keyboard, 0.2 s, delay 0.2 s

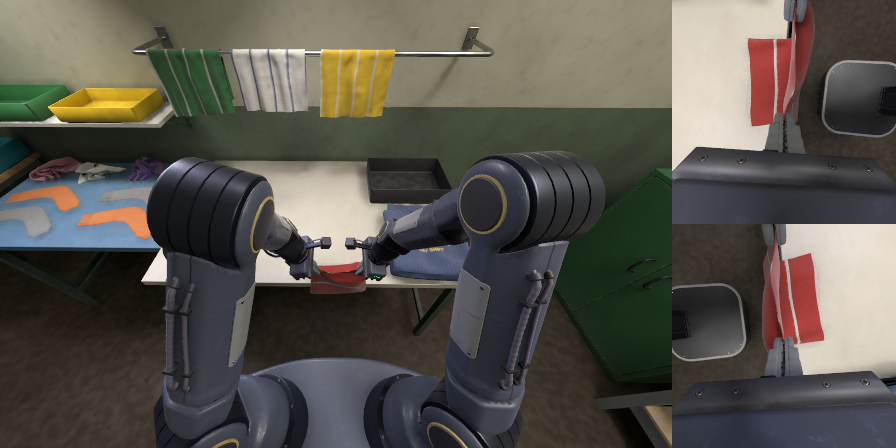R 74 639 367, -31 94 14, 1 -14 99, 2. L -63 639 368, 31 94 13, 0 14 -99, 3. Base. Head 0 49. Camera 1574, 0 75 66, 100 0 0

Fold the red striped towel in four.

R> f3 w9 k4 L> f2 w7 k4
